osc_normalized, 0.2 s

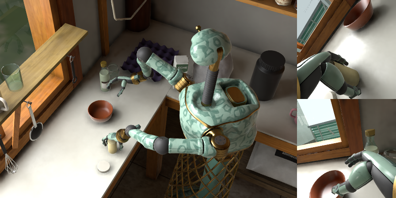R 367 -400 131, 75 39 -53, 47 -88 1, 63, tips 13 2 105, 18 77 105, 3 79 105. L 442 -138 27, 4 6 -100, -73 68 1, 63, tips 12 -2 104, 18 -76 105, 3 -80 105. Camera 678 933 1609, -24 -62 -75, -95 32 3

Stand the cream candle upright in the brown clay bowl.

[0.059, 0.190, -0.006, 0.002, 0.019, 0.139, -0.64, 0.000, 0.000, 0.000, 0.000, 0.000, 0.000, 0.000, 0.000, 0.000, -0.001, 0.000, 0.067, 0.000, 0.000, 0.000, -0.60, 0.000, -0.006, 0.005, 0.000, 0.000, 0.000, 0.000, 0.018, 0.001]
